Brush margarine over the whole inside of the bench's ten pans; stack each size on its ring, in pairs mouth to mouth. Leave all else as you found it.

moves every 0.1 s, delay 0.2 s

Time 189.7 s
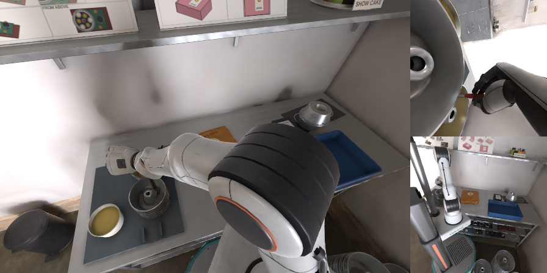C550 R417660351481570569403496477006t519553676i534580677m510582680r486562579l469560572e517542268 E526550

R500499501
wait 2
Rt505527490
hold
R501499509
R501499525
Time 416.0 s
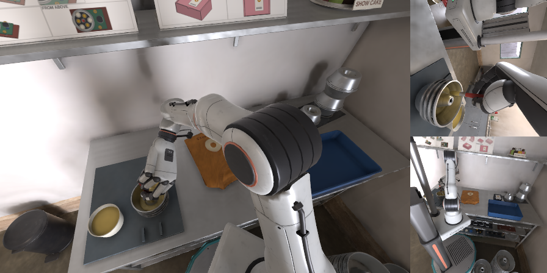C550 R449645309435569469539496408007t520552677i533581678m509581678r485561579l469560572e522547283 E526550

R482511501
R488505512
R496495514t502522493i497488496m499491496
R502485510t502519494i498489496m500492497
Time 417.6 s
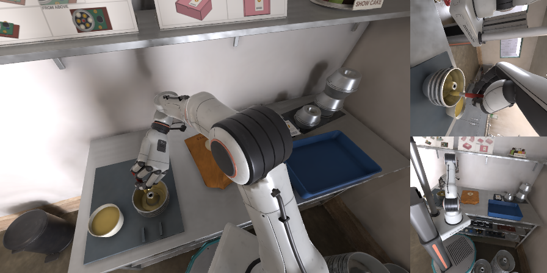C550 R442643319434569469539496408007t520552677i533581678m509581679r485561579l469560572e518553289 E526550

hold
Rt503527490
R501499499
R500492498
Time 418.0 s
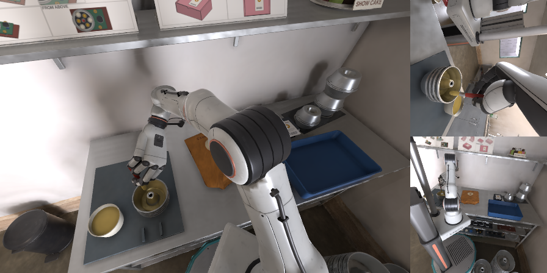C550 R441639320435569469539496408007t520552676i533581678m509581678r485561579l469560572e518553289 E526550

R499479495500500499500
R495476484499499496500
R489483467497498491500
R485496452496496485500
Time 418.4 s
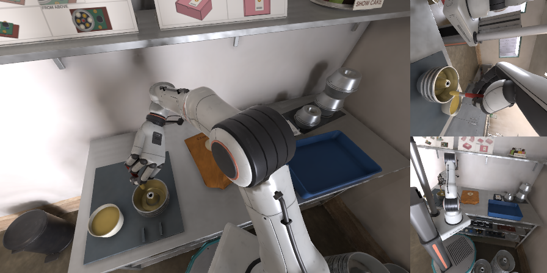C550 R440634319436570469539495408007t520552676i533580678m509581678r485561579l469560572e518552288 E526550

R485505444496495481500
R489516447498495478500
R494529459500494475500
R498539472503494474500
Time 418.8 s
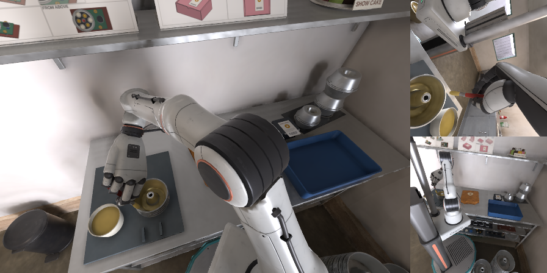C550 R435634299456582463541481411007t520552676i533580678m509581678r485561579l469560572e513550281 E526550

R501545484505494474500t503524491i498487495m499490495
R503542489508494476500t503520493i498489496m499492496
R504538489510493477500t503523492i498488495m499491496
R504530487512493478500t503526491i497486495m499489495
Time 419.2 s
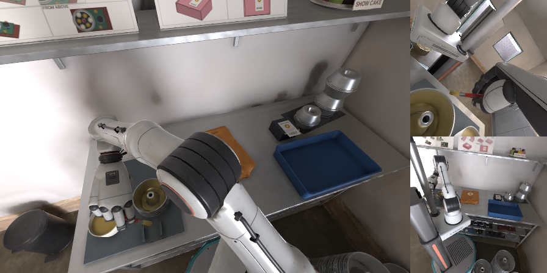C550 R436652288495594465539470413007t520552676i533580678m509581678r485561579l469560572e499558279 E526550

R504524486514494478500t504527490
R506522487516494478500
R509522490516494479500t503524491i497487495m500490495
R511524495514495481500t503521493i498488496m500491496
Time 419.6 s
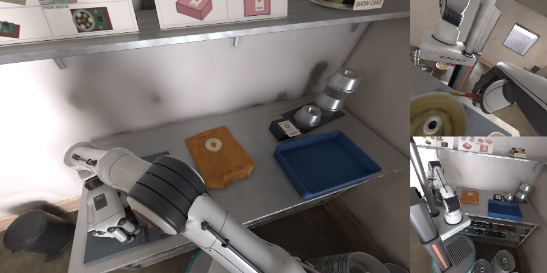C550 R440665284531594484537473411007t520553676i533581678m508581678r485561579l469560572e486569276 E526550

R512525501512496483500t502519494i498489496m500492497
R512522504510497487500
R510517505507498490500
R507511503504498494500t503522492i498488495m500491495
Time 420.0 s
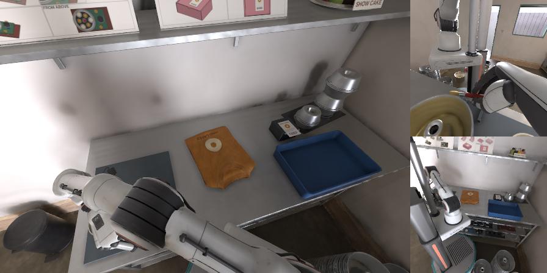C550 R446675284557582505537480409007t520552677i533581678m509581679r485561579l469560572e477580272 E526550

Rt503521493i498489496m500492496
hold
Rt502520493
hold
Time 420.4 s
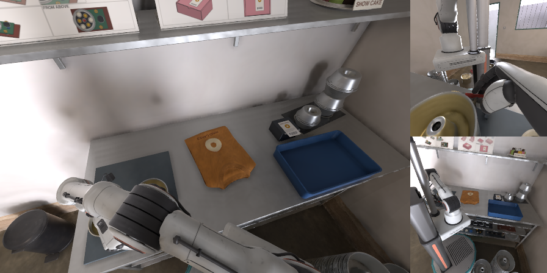C550 R448679285563577511537482409007t520552677i534580678m510581679r485561579l469560572e473586272 E526550

hold
R502507500
R502515500
R501516500
R501512500t503521493
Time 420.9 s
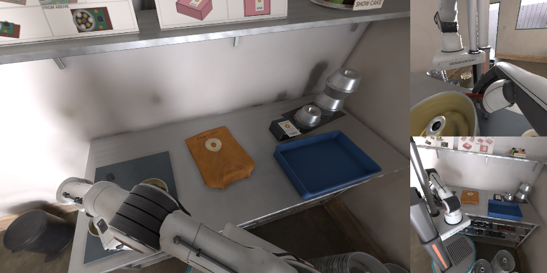C550 R448680285563577511538482409007t520552677i534580678m510581679r485561579l469560572e473587272 E526550

R501510500t503524491i497487495m499491495
R501509500t503520493i498489496m499493496
R501505500
Rt503520493m499491496
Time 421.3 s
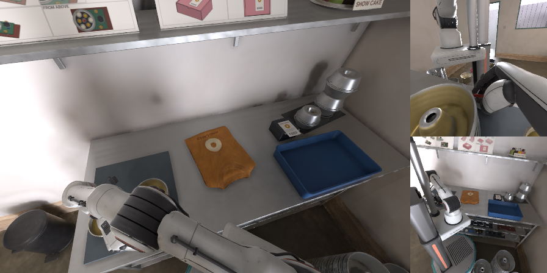C550 R448686285563577511537482409007t520552677i534580678m510581679r485561579l469560572e472591273 E526550

R502500501500500501500t503523492i497487495m499489495
Rt503525491i496485495m499488495
Rt503527490i496485494m499488494
Rt502520493i497488496m500491496
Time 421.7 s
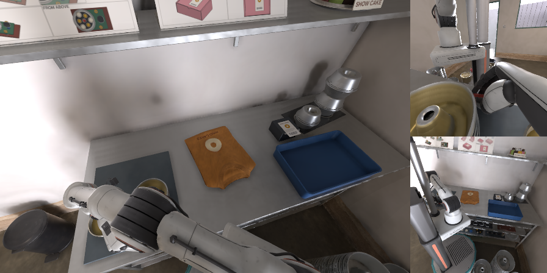C550 R448688285563577511537482409007t521553676i534581678m509581679r485561579l469560572e472592273 E526550

R501501500t501507498i500496498m500497498
Rt500499500i501500500m500501500l500500501
Rt500499500i500501500m500501500l500500501
R502500500t500498500i500502500m500502500l501500500
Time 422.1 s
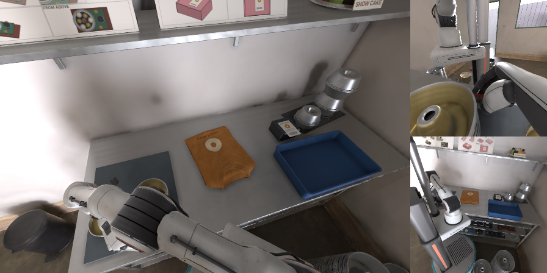C550 R448688285563577511537482409008t521552676i533582678m509581679r485561579l469560572e472592273 E526550

Rt500498500i500502500m500503500l501500500
Rt500495500i500505500m500507500r500499502l501499501
Rt500491500i500509500m500512500l500500504
Ri500506500m500510499r500497508l501498505
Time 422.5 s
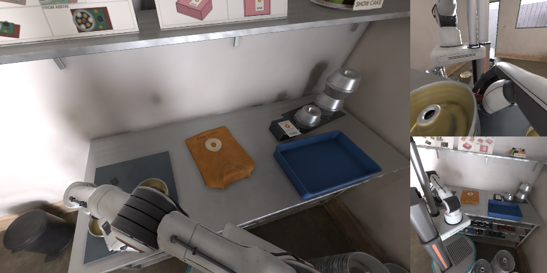C550 R448688285563577511537482409013t521549677i534584678m509583678r485561579l468559572e472591273 E526550

Rt500493500m500503499r500498505l502497508
Rt500495500m500499500r500498509l501498507
Rm500498500r500499507l500501504
Rr500499506l500500502
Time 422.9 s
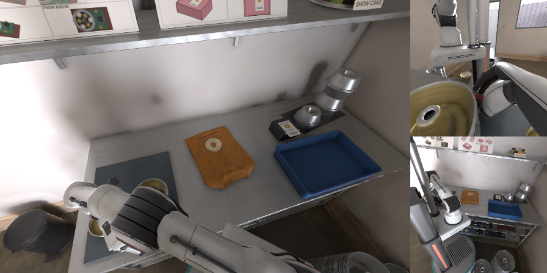C550 R448688285563577511537482409028t521543676i534592678m509594678r485559585l469558576e472591273 E526550

R501497500l501500502
R501493500l501498503
R502488500t500499501l501499501
R502486501l501499501
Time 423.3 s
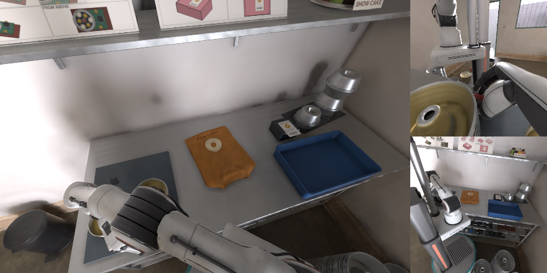C550 R448688285563577511537482409031t521540676i534591678m509592678r486557593l469556583e472591273 E526550

R502490501t501500500
Rt501501500
hold
R501500500
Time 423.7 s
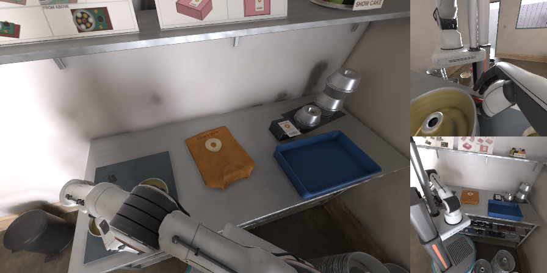C550 R448683285562577511538483409031t521539677i534591678m509592678r486557594l470555584e473588272 E526550

R501498500t500497500i500504500m500503500
R500487499499500501500t500492500i500508500m500507500
R498475499497499504500
R493472498492497510500t500494500
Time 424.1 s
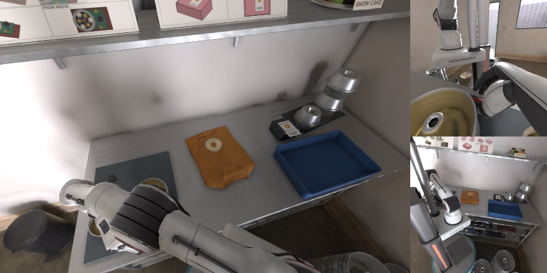C550 R448683285563577511537482409031t521540677i534592678m509593678r486557594l470555585e473588272 E526550

R487475498488496515500t500498500
R482471504487495520500t500501500
R479465511487493524500
R484461522487493525500
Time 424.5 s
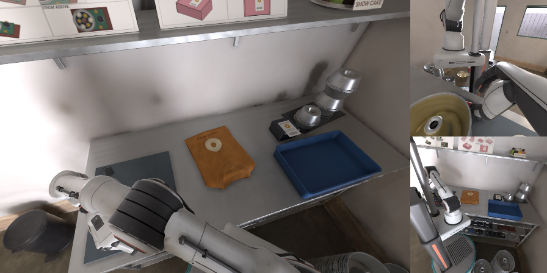C550 R443673284551586504544479413045t521532677i534599678m509599678r486557594l470555585e477579271 E526550

R493463532488494525500
R508472542487495524500
R521483546486496522500
R526494545487496519500
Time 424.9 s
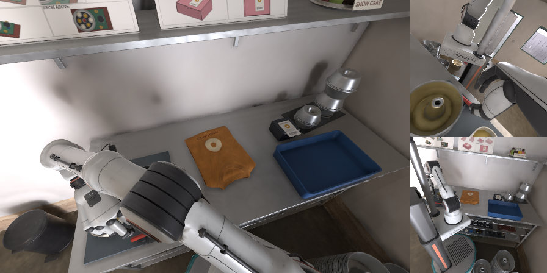C550 R434657292516598490560483422044t521534677i534599678m509599678r486557594l470555585e486567274 E526550

R526501538490497515500
R521504528493497511500
R514503519496498507500
R507501509499499503500
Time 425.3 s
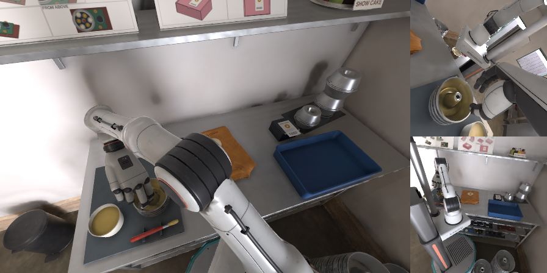C550 R442653310488595472569487428044t521534677i534599678m509599678r486557594l470555585e498562284 E526550

hold
hold
hold
R501500499500500500500
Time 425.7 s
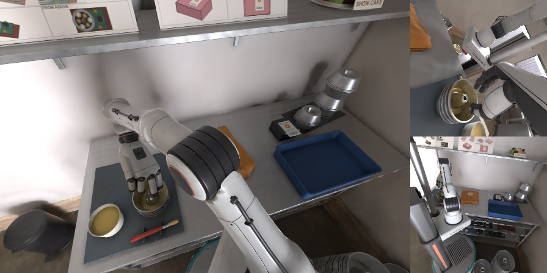C550 R446654315481593467571490430044t521534677i534599678m509599678r486557594l470555585e500563287 E526550

hold
R502501499
R502507499
R502515499
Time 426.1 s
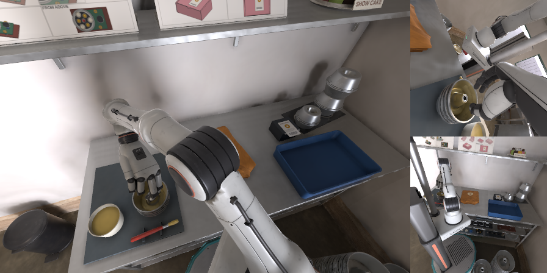C550 R445654315482593467571490430044t521534677i534599678m509599678r486557594l470555585e500563287 E526550

R502520499
R503521499
R502519499
R501517499
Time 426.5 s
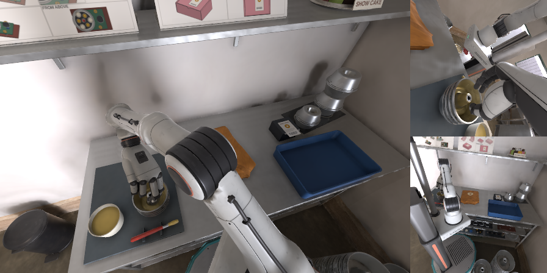C550 R446659314482593467571489430044t521534677i534599678m509599678r486557594l470555585e499564288 E526550

R501515499
R501513499
R501507499
R501502499
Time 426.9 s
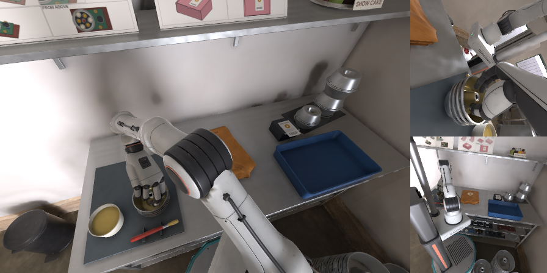C550 R446668314482593467571489430044t521534677i534599678m509599678r486557594l470555585e498567290 E526550

hold
hold
Ri500495500m500495500
hold
Ri500495500m500495500
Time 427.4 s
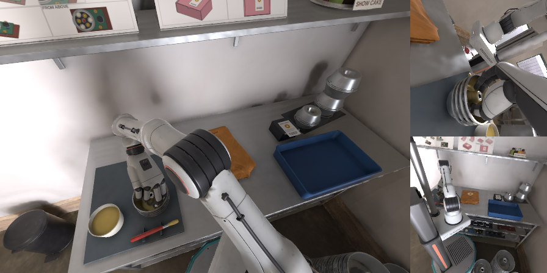C550 R446670314482593467571489430044t521534677i534599678m509599678r486557594l470555585e498568290 E526550

Ri500495500m500495500
Ri500495500m500495500
Ri500495500m500495500
Ri500495500m500495500
